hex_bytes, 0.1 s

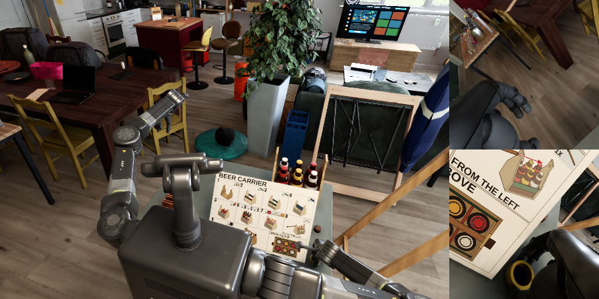R 379 978 602, 0 100 -1, 33 1 94, 35, tips 15 21 124, 23 72 126, 7 72 125, -10 40 62, -21 40 56. L -298 689 1124, -1 100 0, 86 1 -51, 37, tips 15 -21 125, 24 -73 125, 6 -72 125, -10 -40 66, -21 -39 59. Base. Camera 993, 1 59 81, 100 -1 0

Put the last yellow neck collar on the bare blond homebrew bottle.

8018007B2800800800C8D8008008008008008008008008008008007F17FD8007F28008008008008008009BD800800800800800800800800800800800800800800800800800800
